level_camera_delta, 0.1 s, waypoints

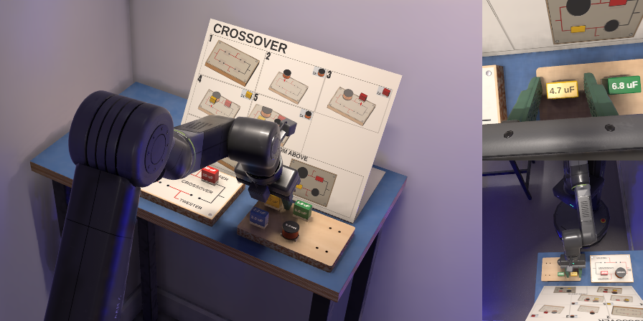R 108 898 1042, 22 89 40, 88 0 -48, 48. Base. Camera 935, 3 61 79, 100 -5 0

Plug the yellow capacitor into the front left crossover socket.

R500500500500500500460 B500500500
